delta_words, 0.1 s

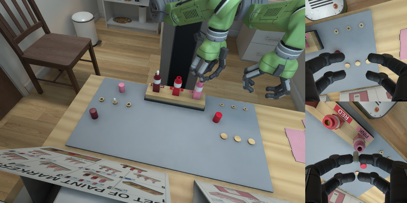R 207 414 480, 3 100 -8, 86 1 50, 7, tips 19 -11 131, 18 12 131, -18 9 130, -18 -10 129. L 378 412 416, 0 100 0, 89 0 -45, 37, tips 18 27 130, 18 -27 130, -18 -26 131, -18 26 130. Base. Camera 1326, 3 76 65, 100 -4 0

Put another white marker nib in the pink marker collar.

R right 10 down 15 away 1 tipaway 0 close 3t500501499i500498499m500501500r500500500 L right 0 open 1t500500500i500500500m500500500r500501500 B500500500
